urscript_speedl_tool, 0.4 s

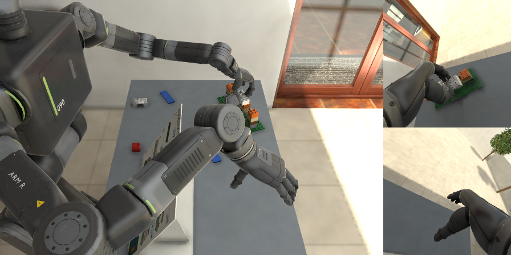R 157 593 435, 0 100 0, 99 0 -15, 96, tips 15 -12 123, 21 106 124, 4 106 125, -13 107 122, -28 104 102. L 200 785 1019, -1 100 0, -91 -1 -40, 26, tips 15 -29 124, 23 -69 125, 7 -69 125, -9 -41 57, -20 -38 54. Base. Camera 1688, 0 69 73, 100 0 0

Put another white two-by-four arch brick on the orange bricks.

speedl(in_tool([-0.001, 0.000, 0.000, 0.00, 0.00, 0.00]), a=5) # right
rq_move(0) # right
set_thumb([0.000, 0.000, 0.000]) # right
set_index([0.000, 0.000, 0.000]) # right
set_middle([0.000, 0.000, 0.000]) # right
set_ring([0.000, 0.000, 0.000]) # right
set_little([0.000, 0.000, 0.000]) # right
speedl(in_tool([0.040, -0.074, 0.060, 0.00, 0.01, 0.08]), a=5) # left
rq_move(226) # left
set_thumb([0.000, 0.000, 0.000]) # left
set_index([0.000, 0.000, 0.000]) # left
set_middle([0.000, 0.000, 0.000]) # left
set_ring([0.000, 0.000, 0.000]) # left
set_little([0.000, 0.000, 0.000]) # left
set_base([0.000, 0.000, 0.000])
